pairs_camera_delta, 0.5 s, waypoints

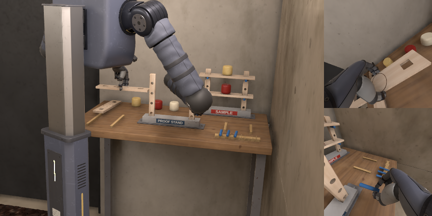R 163 24 1801, 7 73 68, 98 9 -20, 1, tips 15 36 124, 16 58 125, 7 45 63, -10 42 56, -22 42 51. L -210 -115 2136, -3 97 26, -22 24 -95, 52, tips 14 -14 124, 23 -80 125, 6 -81 125, -10 -43 56, -22 -42 51. Base. Camera 585, 3 -97 -26

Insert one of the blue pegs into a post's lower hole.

R: position x=-32 y=-17 z=+36 rotation rx=+0.0 ry=+0.0 rz=+0.0 grip=-1 thumb thumb_x=+1 thumb_y=+7 thumb_z=-2 index index_x=+1 index_y=-6 index_z=-2 middle middle_x=+0 middle_y=+0 middle_z=+0 ring ring_x=+0 ring_y=-1 ring_z=+0 little little_x=+1 little_y=-1 little_z=+0 | L: position x=+0 y=+0 z=+0 grip=-15 thumb thumb_x=+2 thumb_y=-30 thumb_z=-7 index index_x=-1 index_y=+14 index_z=-2 middle middle_x=+0 middle_y=+15 middle_z=-4 ring ring_x=+0 ring_y=+1 ring_z=+0 little little_x=+1 little_y=+0 little_z=+0 | base forward=+0 left=+0 turn_left=+0.0
